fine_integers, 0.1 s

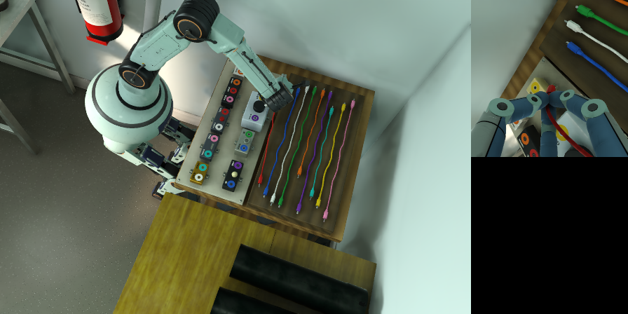R 432 151 918, -1 68 -73, 7 -73 -68, 1, tips 0 -9 146, 7 3 146, -8 3 146. Base. Camera 456 -778 2196, -7 43 -90, 95 31 8
43210,15089,91763,-23878,-929,-226,107,0,-931,14610,741,317,14616,-759,321,14615,0,0,0

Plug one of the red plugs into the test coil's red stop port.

39087,14760,95259,-26391,-2015,-244,0,0,-191,14217,-350,-206,13977,330,-203,13976,-13,-2,-1
